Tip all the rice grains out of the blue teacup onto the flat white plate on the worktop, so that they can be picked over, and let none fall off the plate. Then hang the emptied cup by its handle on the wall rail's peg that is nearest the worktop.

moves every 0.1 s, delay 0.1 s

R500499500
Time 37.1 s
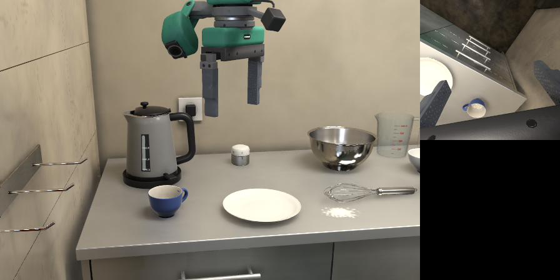C516 R512538421501600499439500421110e559449390

R500500502501500501500
R499502504503500503500
R498505509506501507500
R497509514508501510500
R497513519510501512500
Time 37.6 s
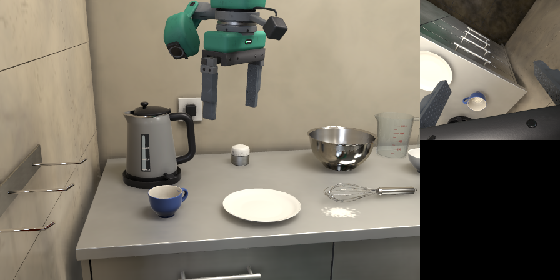C516 R511540424493600506438500422110e561449390

R496514522512502513500
R497516525513502514500
R497517527513502514500
R497519530513502515500
R499521532513502514500
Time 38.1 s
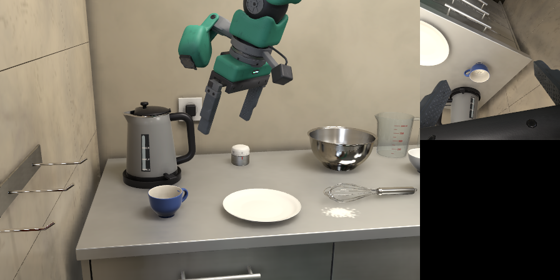C516 R508549438471592527435501424110e568453389

R499522535513502514500
R499525538513502514460
R500528541512501514460
R501529543511501513460
R501529544510500512460
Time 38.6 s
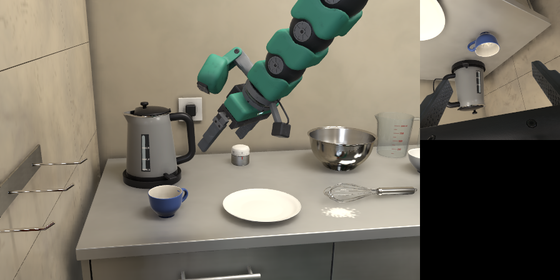C516 R507564461449572547432500426074e568469404

R501532543508499511462
R500531542506498510500
R498532540505496508500
R496533540504493507500e519549553
R493532540502491507500e516549550
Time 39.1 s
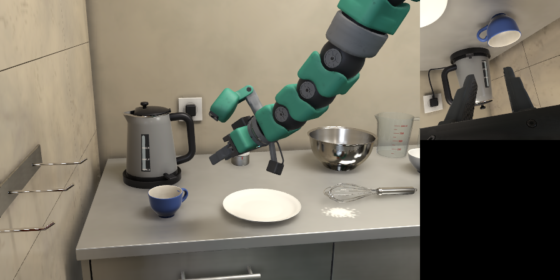C516 R506581481437559551436497423036e573487426

R492531533500490505500e508543541
R490527525499488503500
R488522519499487502500e490527526
R488518515499487501500e484521523
R485515508498487501500
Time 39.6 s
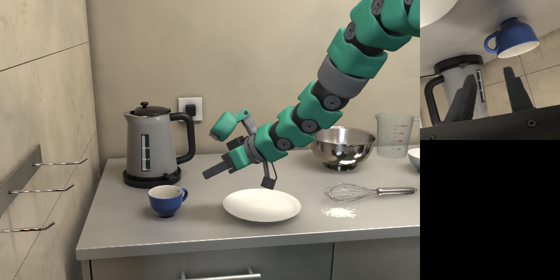C516 R499596496423554532457492410036e572509449

R489511504498490501500
R493506501498493501500
R497502500499496500500
hold
hold
